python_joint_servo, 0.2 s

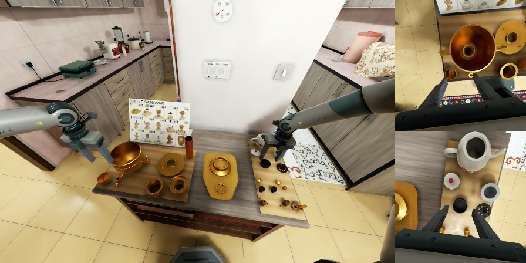R joints -66 136 21 97 -72 38 -136, 575 -432 877, 0 0 -100, -18 -98 0, 73. L joints 110 67 -123 112 -88 74 -145, 521 429 989, 0 -1 -100, -13 -99 1, 80. Torso joints 778. Camera 138 -3 1509, 73 -3 -68, -4 -100 0
right.servo_j([-1.151, 2.382, 0.363, 1.699, -1.254, 0.665, -2.372])
right.gripper.move(0.073)
left.servo_j([1.917, 1.176, -2.141, 1.955, -1.538, 1.283, -2.531])
left.gripper.move(0.080)
torso.move(0.778)

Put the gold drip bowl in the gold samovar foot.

left.servo_j([1.852, 1.245, -2.144, 1.894, -1.587, 1.249, -2.659])
